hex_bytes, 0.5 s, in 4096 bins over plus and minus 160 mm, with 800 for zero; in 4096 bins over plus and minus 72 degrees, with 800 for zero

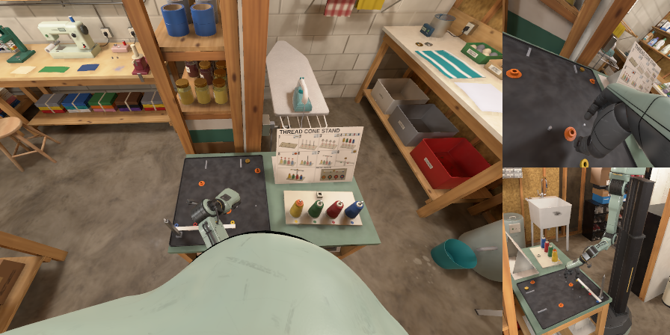R -106 864 395, 2 100 4, 54 -5 84, 25, tips 19 26 149, 19 87 150, 8 52 89, -14 48 79. Base. Head 12 54. Camera 1747, 0 81 58, 100 0 0

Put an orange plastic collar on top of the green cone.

8457E8920800800800EA67FF88E80081176F801800800800800800800800800800800800
